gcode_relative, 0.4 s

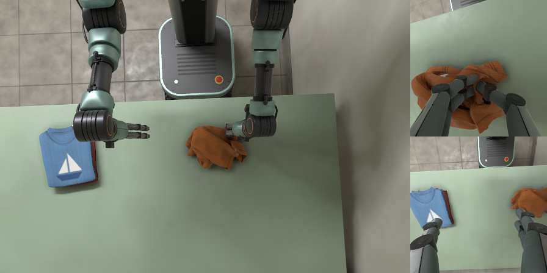R 488 -228 267, 0 0 -100, 0 100 0, 126, tips 0 -75 146, 12 74 147, -12 74 147. L 485 131 44, 0 -23 -97, 18 96 -22, 0, tips 0 4 142, 12 -9 144, -12 -9 145. Base. Camera 568 10 1215, -6 1 -100, 5 100 1

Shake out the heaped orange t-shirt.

T2 G91 G1 X-0.3 Y-0.4 Z29.5 A-1.7 B0.8 C3.3 S0.0
T2 M100 (index) 0.0 1.3 -0.1
